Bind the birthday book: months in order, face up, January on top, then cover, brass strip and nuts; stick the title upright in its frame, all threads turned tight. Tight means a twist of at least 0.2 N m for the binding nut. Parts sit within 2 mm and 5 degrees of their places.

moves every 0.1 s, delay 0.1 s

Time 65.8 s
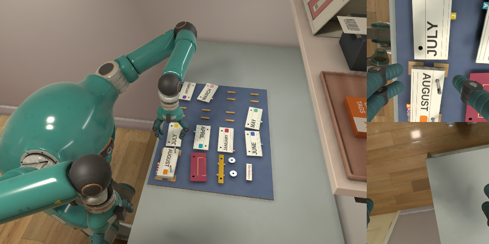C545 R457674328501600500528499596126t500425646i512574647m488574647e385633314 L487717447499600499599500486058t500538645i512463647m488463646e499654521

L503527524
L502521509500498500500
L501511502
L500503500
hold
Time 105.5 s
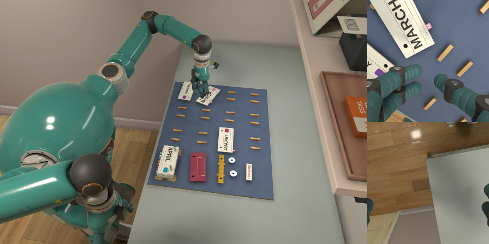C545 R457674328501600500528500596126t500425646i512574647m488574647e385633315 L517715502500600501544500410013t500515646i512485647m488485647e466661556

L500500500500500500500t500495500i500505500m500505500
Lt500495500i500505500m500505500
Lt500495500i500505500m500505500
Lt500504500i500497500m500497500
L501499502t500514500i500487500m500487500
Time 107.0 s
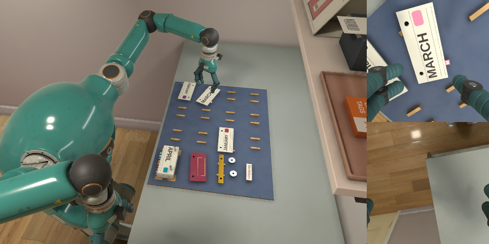C545 R457674328501600500529500596126t500425646i512574647m488574647e385633315 L525716516500600500565500424058t500538646i512463647m488463647e463661558

L507520513500484500500
L505516508500488500500
L502512503500493500500
L500509501500495500500
L500509500500495500500
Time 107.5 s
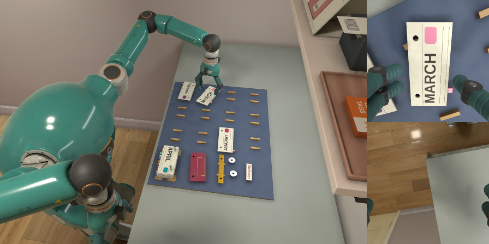C545 R457674328501600500528500596126t500425646i512574647m488574647e385633315 L528726521500600500582500443058t500538646i512463647m488463647e463662558

L500506500
hold
hold
L500504500t500496500i500504500m500504500
L500508500501500499500t500489500i500505500m500505500
L500507500t500495500i500505500m500505500
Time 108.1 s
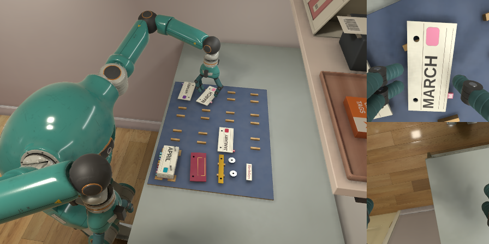C545 R457674328501600500528500596126t500425646i512574647m488574647e385633315 L528729521500600500584500446057t500538646i512464647m488464647e463662558

L500503500500500500500t500495500i500505500m500505500
Lt500497500i500505500m500505500
L500501500t500498500i500501500m500501500
Lt500494499i500504499m500504499
Lt500491498i500506499m500507499
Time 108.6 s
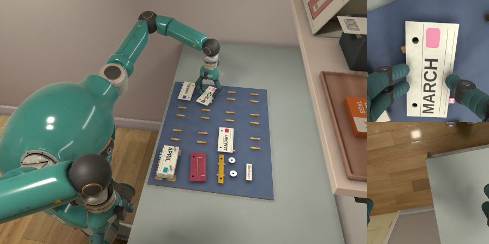C545 R457674328501600500529500596126t500425646i512574647m488574647e385633315 L528730521501600500584500446042t500530646i512470647m488470647e463662558

Lt500490497i500507498m500508498
Lt500492498i500506499m500506499
Lt500493498i500505499m500505499
Lt500494498i500504499m500504499
hold
Lt500495499
L500499500
L500492500
L499483497500501500500
L494472485500509500500
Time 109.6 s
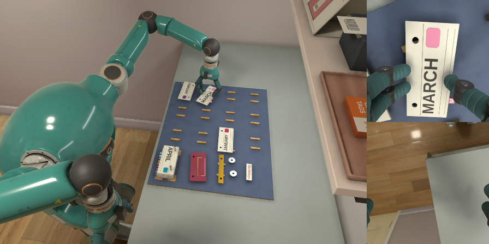C545 R457674328501600500528500596126t500425646i512574647m488574647e385633315 L528729521501600500584500446039t500528645i512472646m488472646e463662558

L488466471500519500500
L482472457500532500500
L478484448500542500500
L476494444500548500500
L476498442500550501500
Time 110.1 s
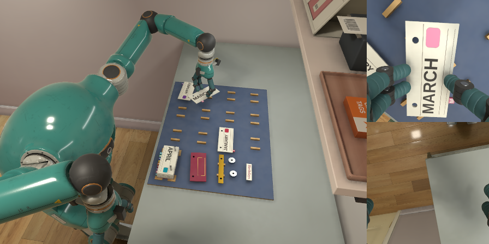C545 R457674328501600500528500596126t500425646i512574647m488574647e385633315 L521716506501600500559500419039t500528645i512472646m488472646e466661556

L476500442500550501500e533500481
L476500442499550500500e535498475
L476500442499550500500e538499470
L476500443500551501500e541500463
L476500443500550501500
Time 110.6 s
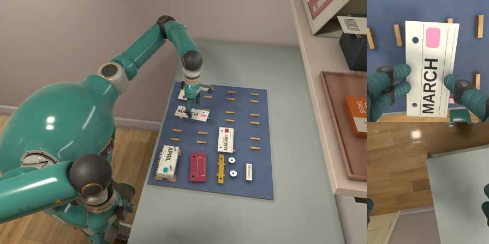C545 R457674328501600500529500596126t500425646i512574647m488574647e385633315 L506715472501600500459500409039t500528645i512472646m488472646e485661544

L476500442499550501500
L476500443499550500500
L476500444499549500500e531502441
L477501445500544500500e525499438
L479503450500535500500
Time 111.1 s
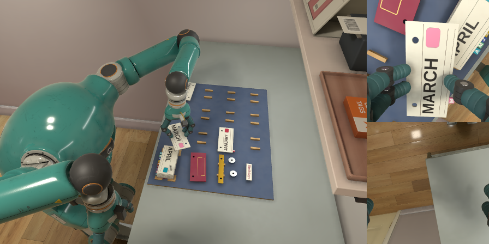C545 R457674328501600500528500596126t500425646i512574647m488574647e385633315 L492715441500600499402500480039t500528645i512472646m488472646e505662515

L485506464499521501500
L491507480499509501500
L496505491499503500500
hold
hold
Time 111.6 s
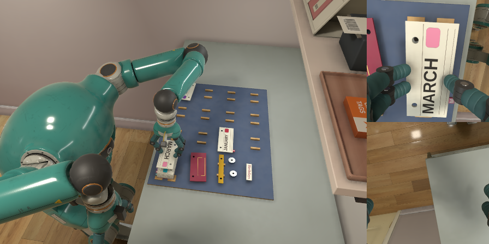C545 R457674328501600500529500596126t500425646i512574647m488574647e385633315 L484718424500600499401500517039t500528645i512472646m488472646e511664495

hold
L500501501
L500503501
L500504500
L500504500
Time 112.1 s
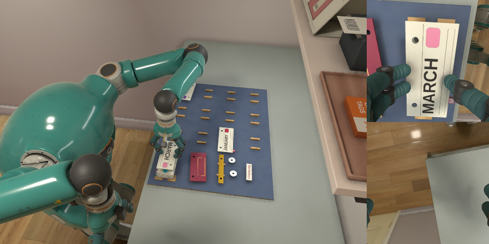C545 R457674328501600500529500596126t500425646i512574647m488574647e385633315 L484719424500600499401500516039t500528645i512472646m488472646e511664495

L500505500
L500506500
L500509500
L500512500
L499511500
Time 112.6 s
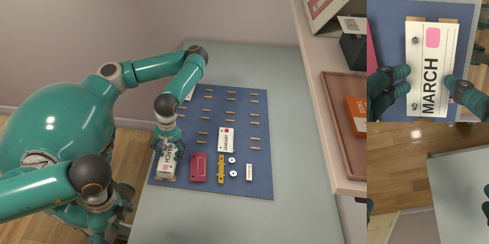C545 R457674328501600500528500596126t500425646i512574647m488574647e385633315 L484722424500600499401500516039t500528645i512472646m488472646e511666495

L500507500
hold
L500501500
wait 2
L500499500t500496499i500502500m500502500
L500497501t500502500i500498500m500498500
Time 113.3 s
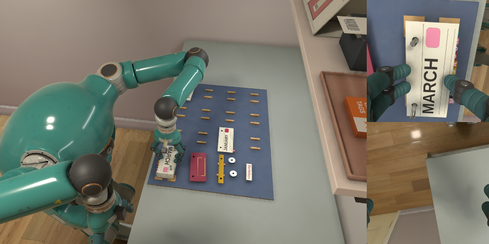C545 R457674328501600500528500596126t500425646i512574647m488574647e385633315 L484725424500600499401500517039t500528645i512472646m488472646e511668495

L502491503t500508500i500493500m500493500
L505485508t500511500i500491500m500491500
L514482523i500493500m500493500e492488531
L522482541500501500500
L526489553
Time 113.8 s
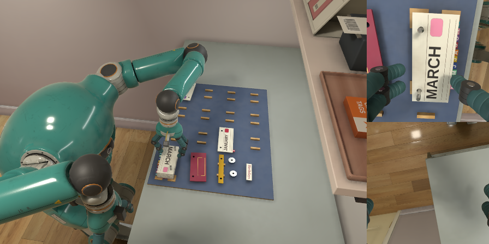C545 R457674328501600500529500596126t500425646i512574647m488574647e385633315 L487719429500600498401500517055t500537645i512465646m488465646e510665501

L527496558500501500500
L524500559501502500500
L521500560e461497556
L517500561501502500500e455494552
L514500561e451494547
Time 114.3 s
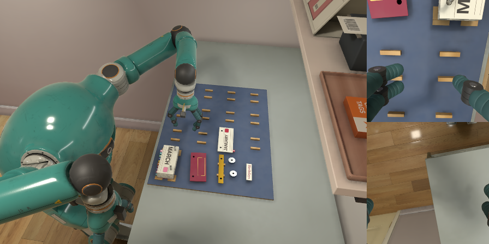C545 R457674328501600500528499596126t500425646i512574647m488574647e385633315 L501716460500600498402500519058t500538645i512464646m488464646e494665535

L511500563500502500500
L508500563
L504500563501502500500
L501500563501502500500
L497502564501502500500
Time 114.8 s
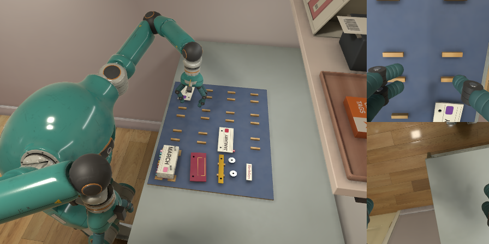C545 R457674328501600500528499596126t500425646i512574647m488574647e385633315 L507717494500600499402500522058t500538645i512464646m488464646e465661556

L494506563e448493511
L492515558501502500500e456496507
L492522549e466496503
L495523531e480497501
L498519513
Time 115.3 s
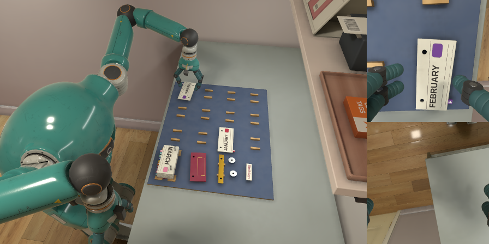C545 R457674328501600500528500596126t500425646i512574647m488574647e385633315 L505722526500600499403500525058t500538645i512464646m488464646e439656562

L500511504
hold
hold
hold
L500504499t500492500i500508500m500508500
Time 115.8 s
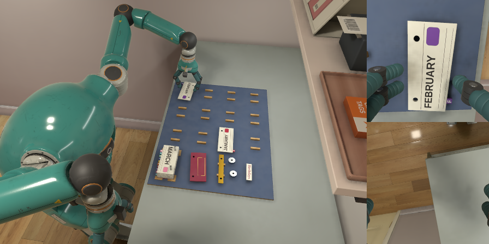C545 R457674328501600500528500596126t500425646i512574647m488574647e385633315 L504728530500600500403500525058t500538645i512464646m488464646e438656562

L500508499t500498500i500501500m500501500
L500507499t500494500i500504500m500504500
L500504500t500495500i500505500m500505500
Li500505500m500505500
L500501500t500495500i500505500m500505500
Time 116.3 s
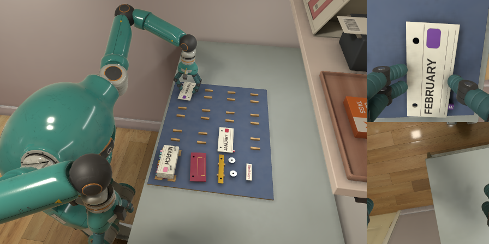C545 R457674328501600500528500596126t500425646i512574647m488574647e385633315 L504730529500600500403500525047t500532645i512468647m488468647e439656562

L500500500500500499500t500497500i500502500m500502500
Lt500494499i500504499m500504499
Lt500491498i500507499m500507499
hold
Lt500493498
L500499500i500505499m500505499
L500492499t500494499
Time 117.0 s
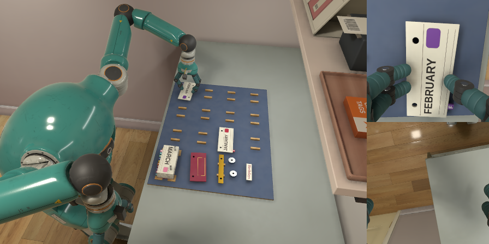C545 R457674328501600500528500596126t500425646i512574647m488574647e385633315 L504730529501600500403501525039t500528645i512472647m488472647e438656562

L501483496t500495499i500504499m500504499
L504472482t500496499
L507466466i500503499m500503499
L508474451500499501500t500497499
L507485441
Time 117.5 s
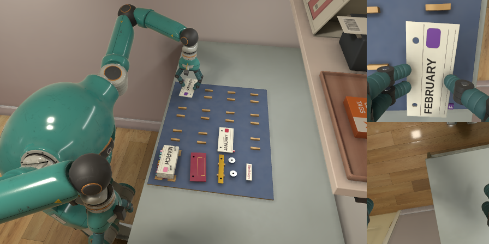C545 R457674328501600500528500596126t500425646i512574647m488574647e385633315 L506718519501600500403501525039t500528646i512472647m488472647e442656561

L505493436500499500500
L502498436500498500500t500495499
L499500437499498500500i500503500m500504500
L496501437499498500500i500504499m500504499e556510472
L492500437499498500500e555508464
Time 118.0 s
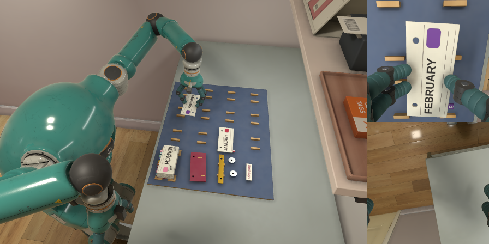C545 R457674328501600500528500596126t500425646i512574647m488574647e385633315 L507715488500600500403500523039t500528645i512473646m488473647e471662554

L489500438500498500500i500503499e552505458
L486501439500498500500m500503499e548504452
L483500439499498500500
L478500439
L475500440499498500500
